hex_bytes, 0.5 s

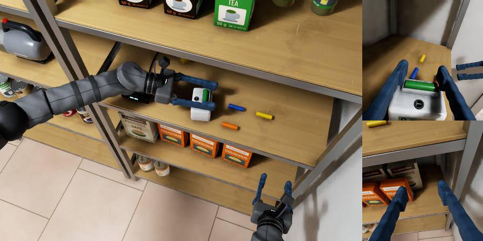R 242 945 304, 30 50 82, 94 0 -34, 57. L 55 799 529, 97 21 -13, -13 0 -99, 56. Camera 1722, -4 87 49, 100 4 0

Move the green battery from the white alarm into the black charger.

80080080080080080089780680480A800800800C29
